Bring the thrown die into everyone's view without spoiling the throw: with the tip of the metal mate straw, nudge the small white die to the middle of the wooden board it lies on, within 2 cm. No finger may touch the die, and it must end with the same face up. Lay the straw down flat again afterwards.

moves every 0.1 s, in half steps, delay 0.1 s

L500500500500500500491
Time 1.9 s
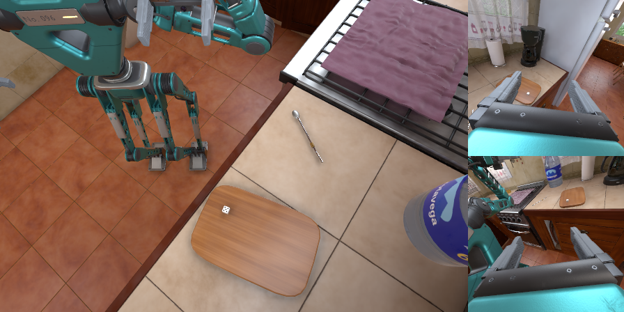C567 R365609328594534494489513401094e277649359 L470576332496523403400499504094e507628391

L506506501
L513516501503498500483
L528532502508496501500
L544548503513494501492
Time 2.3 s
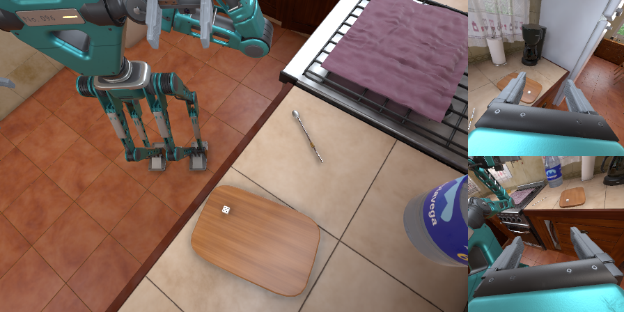C567 R365609328594534494489513401094e277649359 L472578333497525403400499503077e506630391

L558562506516492501500e474560518
L566574507518490502493e472560547
L573580510519488503500e470554572
L575582509519488503492e468546573
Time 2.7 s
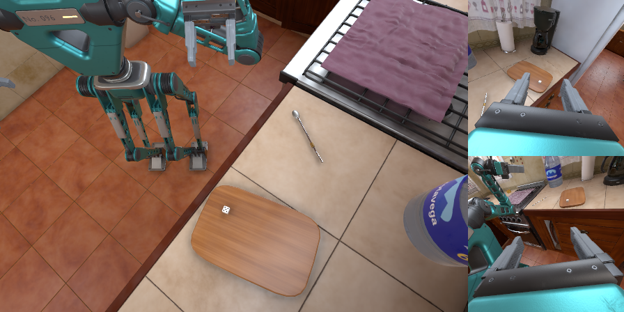C567 R365609328594534494489513401094e277649359 L485593334502536407400497496062e500642396

L573582510518490502500e468538559
L573580510520490501491e469534543
L574580512521488502500
L573580510519488503494
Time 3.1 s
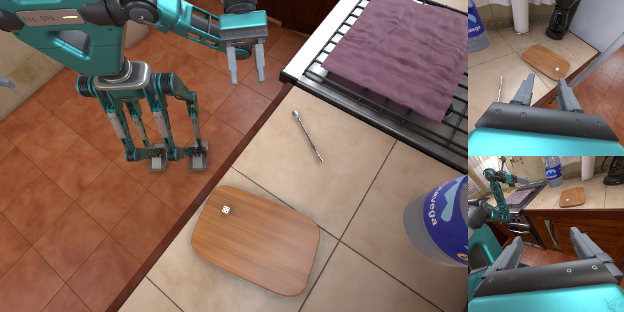C567 R365609328594534494489513401094e277649358 L502611336509550414401497488045e493652409

L573580510518490502500
L573580510518490502500
L572580508519488503500
L572580508521488502500
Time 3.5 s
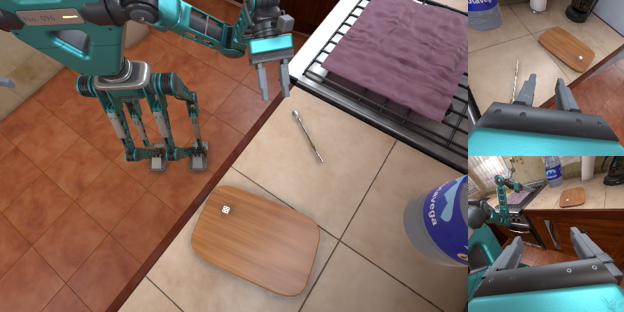C567 R365609328594534494489513401094e277649359 L518629338514562423402497480040e488656415

L571580507520490501500
L567578505518490502500
L558568503516490501500
L547554501513492501500
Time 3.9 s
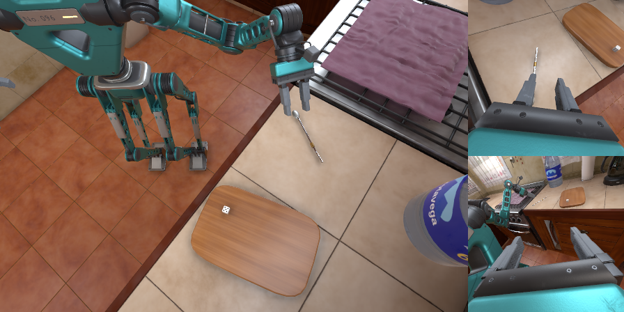C567 R365609328594534494489513401094e277649359 L533647340518573434404498472040e487655418

L533536499510494500500
L519522499
L509510499
L503502500500498500500
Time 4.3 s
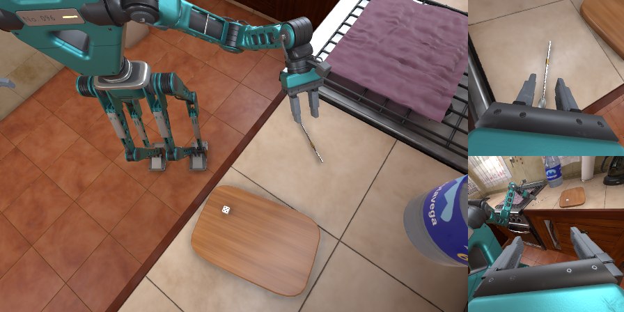C567 R365609328594534494489513401094e277649359 L540654339520577439405500469040e489654418

hold
hold
hold
L501504494500500500495
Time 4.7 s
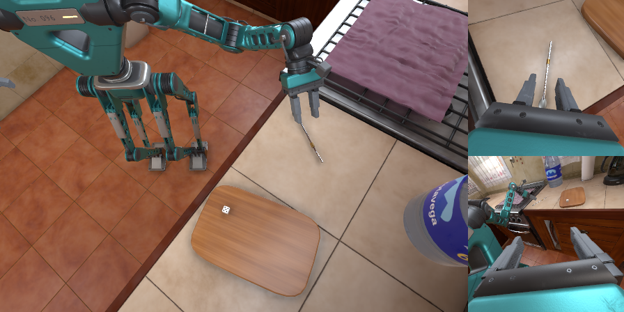C567 R365609328594534494489513401094e277649359 L540654340521577439405500468040e489654418

L501510492500500500489
L504518485500498500500
L505524479500498500483
L504528478500498500500
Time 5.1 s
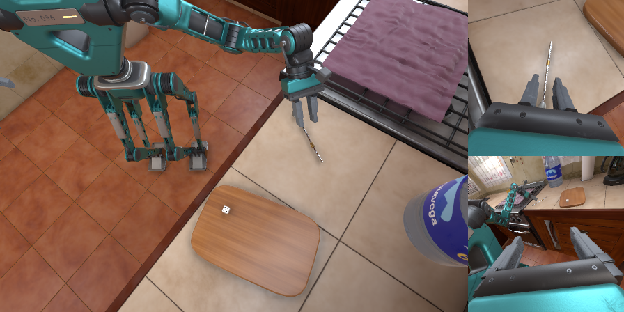C567 R365609328594534494489513401094e277649359 L541657337521577440406500467025e489654417

L503528481500498500500
L504524488500498500500
L503518493
L500512497
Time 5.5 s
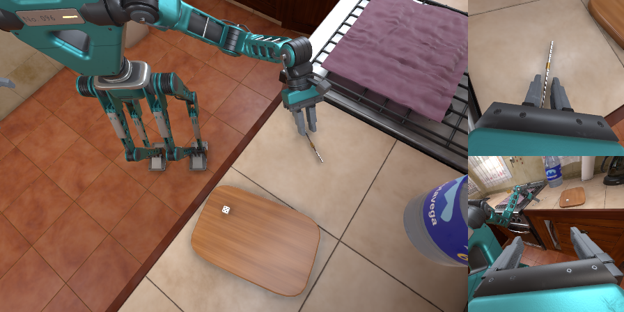C567 R365609328594534494489513401094e277649359 L541663333522577440406500466022e488655416

L500506500
hold
hold
L500500500500500500478
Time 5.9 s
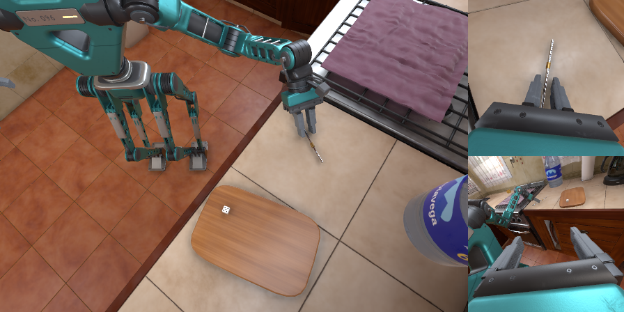C567 R365609328594534494489513401094e277649359 L541664333522577440406500466022e488656416

hold
hold
hold
hold
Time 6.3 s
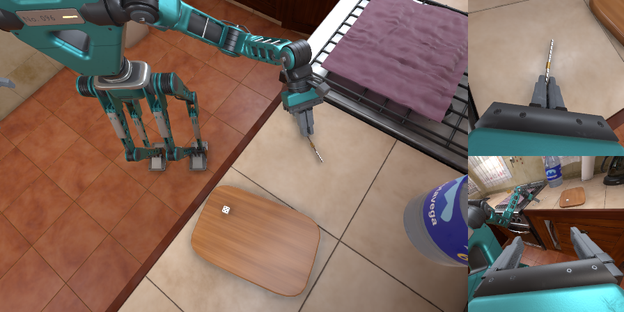C567 R365609328594534494489513401094e277649359 L541664333522577440406500466007e488656416

hold
hold
hold
L500496500
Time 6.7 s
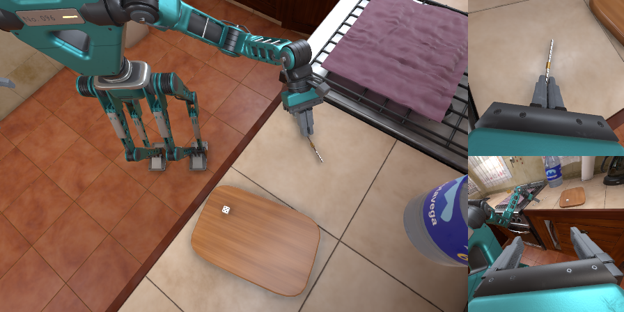C567 R365609328594534494489513401094e277649359 L541664333522577440406500466006e488656416

L499488498
L496476498
L492464496
L491458494
